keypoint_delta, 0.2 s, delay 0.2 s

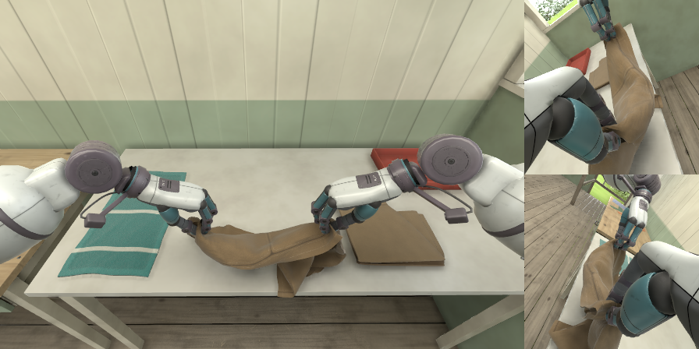R 155 449 324, -20 98 2, -97 -20 11, 0, tips 17 53 151, 26 69 154, 6 71 155. L -155 483 345, 12 99 3, -96 12 -24, 0, tips 22 -51 151, 26 -72 154, 6 -68 153. Base. Head 0 42. Camera 729, 0 67 74, 100 0 0

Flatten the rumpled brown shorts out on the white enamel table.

R500451492495499502495498502t509530486i503476490m501488494 L491465483508499500508497499t504472487i502524490m501507496 B500500500
